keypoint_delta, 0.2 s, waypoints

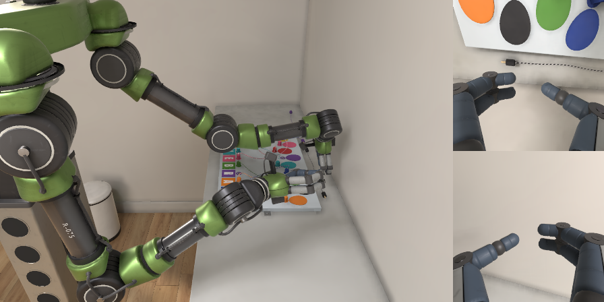R 221 451 664, 98 -18 9, 2 -36 -93, 25, tips 0 -21 130, 12 21 131, -12 21 130. L 342 677 1029, 10 99 0, 2 0 100, 34, tips 0 26 130, 12 -25 131, -12 -25 131. Base. Camera 1629, -1 50 87, 100 3 0

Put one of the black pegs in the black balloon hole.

R500500501500502505500498496t500499500i500500500m500500500 L500500502500501503500501494t500499500i500500500m500500500 B499463500
